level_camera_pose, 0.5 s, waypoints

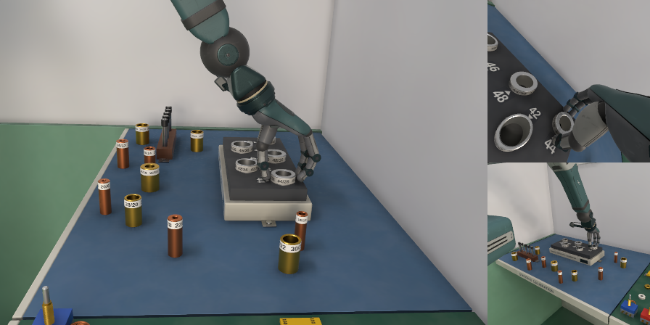R 84 284 741, 0 100 0, 99 0 17, 46, tips 15 15 125, 24 76 125, 6 76 126. Camera 356, 2 34 94, 100 -5 0
R521571435500600500599500517046t500500500i500500500m500500500

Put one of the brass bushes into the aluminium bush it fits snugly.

R521567433500600500599500516039t500505500i499498500m500498499
